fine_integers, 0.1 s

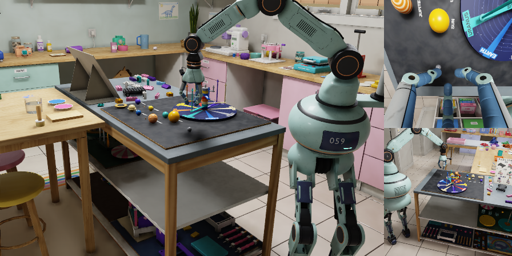R -135 -594 894, -1 0 -100, -12 99 0, 30, tips 0 -24 147, 20 12 146, -20 11 146. Base. Camera 1434 -592 1331, -94 0 -34, -1 100 2
-13495,-59375,89428,1897,-31257,25,3044,0,-2351,14701,2017,1192,14647,-1966,1138,14650,0,0,0

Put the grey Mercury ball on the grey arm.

-10261,-59836,86127,2011,-31345,-35,3035,0,-2396,14712,2081,1253,14662,-2032,1209,14670,3,-3,0
